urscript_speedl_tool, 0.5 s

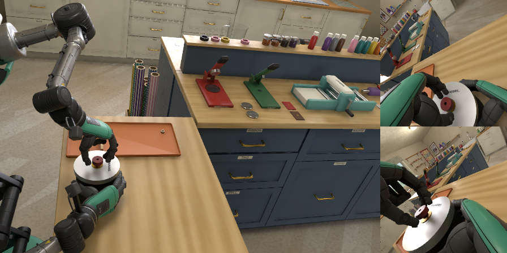R -139 693 690, -42 26 87, 90 -1 44, 96, tips 15 -13 122, 20 109 122, 4 108 126, -13 107 122, -28 101 103. L -140 624 697, -1 100 0, -84 -1 -55, 35, tips 15 -22 125, 24 -72 125, 6 -72 126, -10 -40 66, -21 -39 60. Camera 1622, 10 56 82, 98 -17 0

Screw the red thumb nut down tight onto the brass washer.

speedl(in_tool([0.000, 0.000, 0.000, 0.00, 0.00, 0.00]), a=5) # right
rq_move(12) # right
set_thumb([0.000, 0.000, 0.000]) # right
set_index([0.000, 0.000, 0.000]) # right
set_middle([0.000, 0.000, 0.000]) # right
set_ring([0.000, 0.000, 0.000]) # right
set_little([0.000, 0.000, 0.000]) # right
speedl(in_tool([0.000, 0.000, 0.000, 0.00, 0.00, -0.38]), a=5) # left
rq_move(161) # left
set_thumb([0.000, 0.000, 0.000]) # left
set_index([0.000, 0.000, 0.000]) # left
set_middle([0.000, 0.000, 0.000]) # left
set_ring([0.000, 0.000, 0.000]) # left
set_little([0.000, 0.000, 0.000]) # left
